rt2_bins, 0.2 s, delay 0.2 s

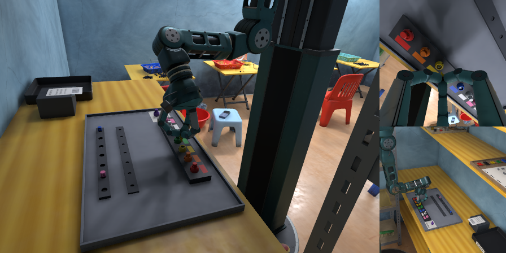R 363 41 62, -1 0 -100, 9 -100 0, 6, tips 0 -11 137, 10 6 137, -10 6 136. Base. Camera 671 536 394, -50 -74 -46, -84 54 5

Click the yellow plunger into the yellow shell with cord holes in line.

0 129 132 125 128 128 133 241 128 128 128 128 128 128 128 128 128 128 128 128
